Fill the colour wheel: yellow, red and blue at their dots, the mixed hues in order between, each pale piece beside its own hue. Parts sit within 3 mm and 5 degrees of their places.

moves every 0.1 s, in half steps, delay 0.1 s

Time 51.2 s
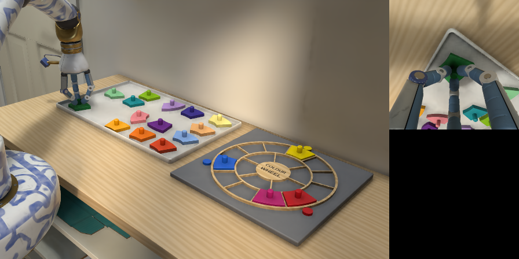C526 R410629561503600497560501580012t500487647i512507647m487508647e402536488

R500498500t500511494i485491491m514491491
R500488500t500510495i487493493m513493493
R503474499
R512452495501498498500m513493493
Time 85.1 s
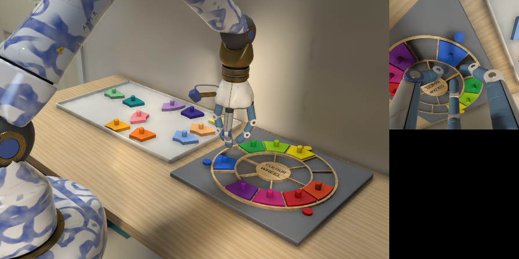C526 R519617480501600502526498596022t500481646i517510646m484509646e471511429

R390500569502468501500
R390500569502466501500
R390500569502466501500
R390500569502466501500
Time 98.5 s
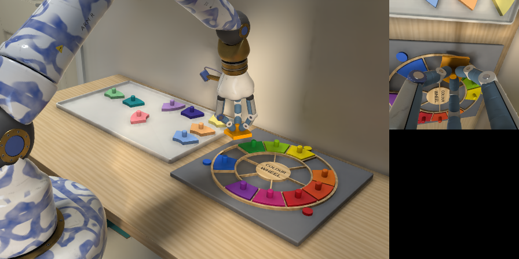C526 R527616495512598513592484536009t500487645i510505646m490506645e467515438

R619500453501516498500t500512494i486492491m513491492
R619500453499516497500
R618500455500516496500
R607500459502516496500t500513493i485491490m515490490
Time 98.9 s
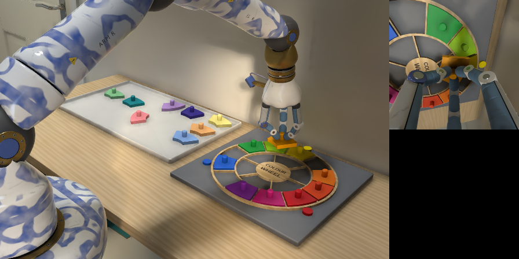C526 R556616484515598511596483523008t500487645i510505645m489506645e481524435

R591506464501512498500t500515492i484490489m516489489
R561520476501508498500
R532534489
R513530497499502497500
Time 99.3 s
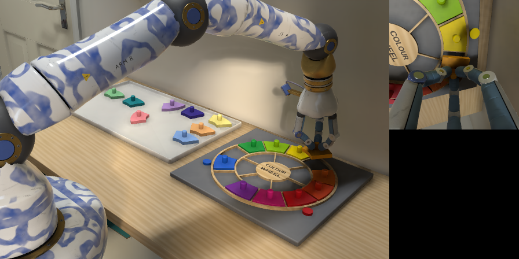C526 R573619477516598511597482515008t500487645i509505645m490506645e493538432

R505522498
R500510500501500498500
R500504500
hold
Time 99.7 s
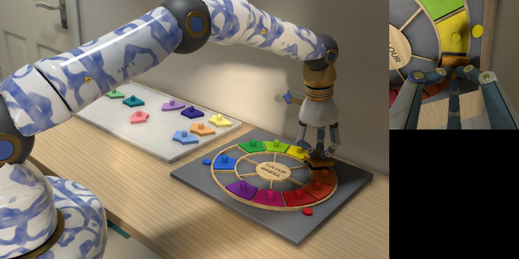C526 R574623477517598511597481515008t500487645i509505645m490506645e494541432

hold
R502506501500502504500
R504512502498502508500
R500514500499500506500
R496512500499500506500t500511494i488492492m512491492
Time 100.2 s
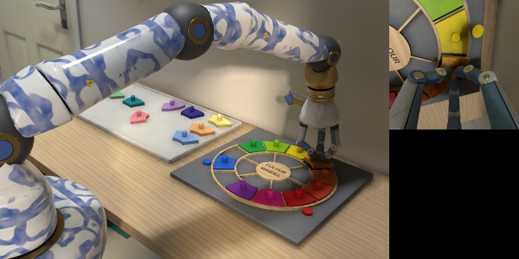C526 R575625477515598510598484514008t500487645i509505645m490506645e496545432

R499508502497500510500t500504498i496497498m504497498
R504510502496500513500t500499500i501500500m499500500
R503508499497500510500t500499500i501501500m499501500
Rt500499500i501501500m499501500
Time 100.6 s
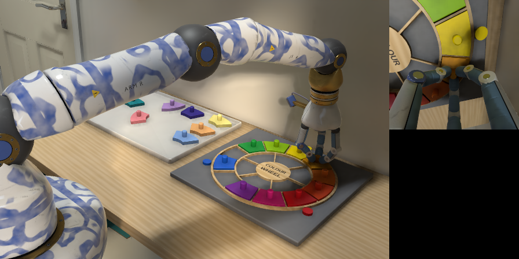C526 R574627477508599508599491514010t500486646i510506646m489507646e499555431

Rt500498500i502501500m498501500
Rt500497500
hold
R500500500i503502500m499501500
R500498500
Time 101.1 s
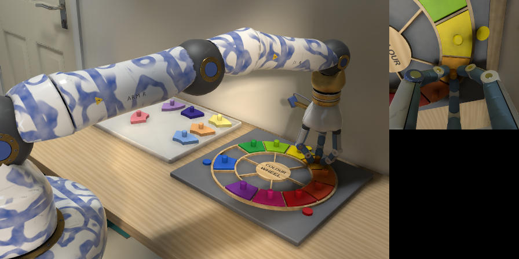C526 R574627477506600508599493514016t500483646i513507646m486508646e500559431

R498490499i502501500
R495476497i501501500m499500500
R488456505502502501500i501501501m498501501
R480444519502506501500t500499501
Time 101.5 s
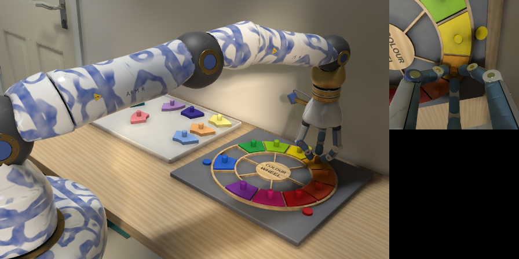C526 R574625477506599508599493514019t500482646i515508646m486509646e500556431

R465458545503512499500i501501501m498501501
R446478569503518499500i501501500
R429492586504522497500t500499500
R419496592505522498500
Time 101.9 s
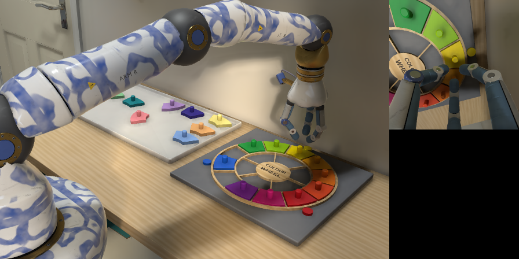C526 R564617489507599509600492503022t500481647i516510647m484510647e494547436

R423498585505522498500
R438500572505518498500
R459500547503512499500
R480500523
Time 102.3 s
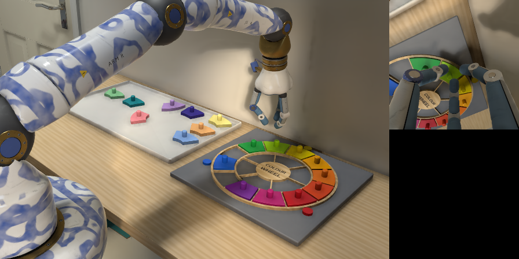C526 R549616506510599512599491488023t500480646i517510646m484510647e483541444

R494500508500502500500
hold
R498498499
hold
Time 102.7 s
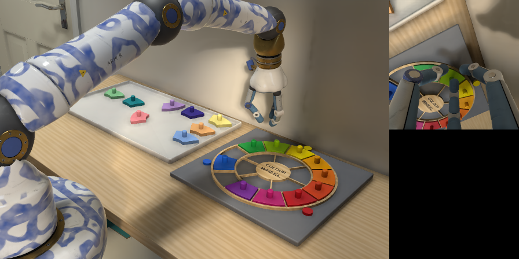C526 R548616507511599511599491487023t500480646i517510646m484510647e482542446

hold
R500500500
B500505500
B500513500
B500522500
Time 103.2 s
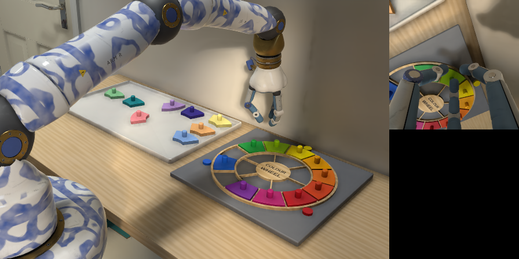C526 R547616508511599511599491487023t500480646i517510646m484510647e481541447

B500530501
B499537501
B499543500
B500548500
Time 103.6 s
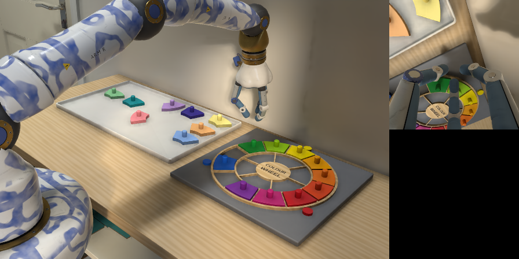C526 R538616516510599511599491487023t500480646i517510646m484510647e472541455

B500551501
B500553501
B499553501
B499551501
